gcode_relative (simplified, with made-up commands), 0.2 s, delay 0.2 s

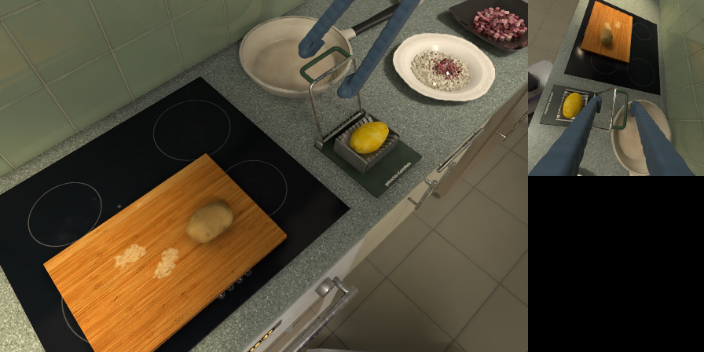R 328 -650 153, 44 10 -89, 69 -68 26, 92. Camera 416 -37 701, 5 -53 -85, -100 -6 -2

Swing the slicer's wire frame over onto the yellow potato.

G91 G1 X-11.3 Y11.7 Z8.8
